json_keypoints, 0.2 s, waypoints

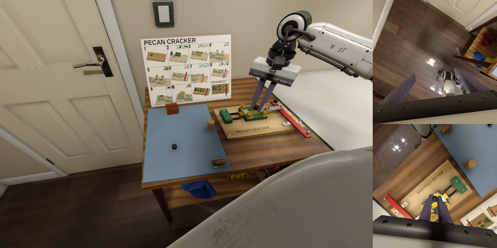R 376 -489 103, 0 0 -100, 93 37 0, 17. L 347 349 190, 0 0 -100, 33 -94 0, 128. Base. Head -29 46. Camera 140 -40 444, 61 -34 -72, -49 -87 0
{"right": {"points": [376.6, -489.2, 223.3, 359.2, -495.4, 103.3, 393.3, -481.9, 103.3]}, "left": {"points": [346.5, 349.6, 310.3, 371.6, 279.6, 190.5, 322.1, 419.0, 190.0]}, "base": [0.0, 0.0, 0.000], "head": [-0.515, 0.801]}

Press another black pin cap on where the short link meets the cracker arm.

{"right": {"points": [371.6, -537.0, 223.3, 359.0, -542.5, 103.3, 383.9, -532.6, 103.2]}, "left": {"points": [346.7, 349.6, 310.3, 371.7, 279.6, 190.4, 322.2, 419.1, 190.1]}}
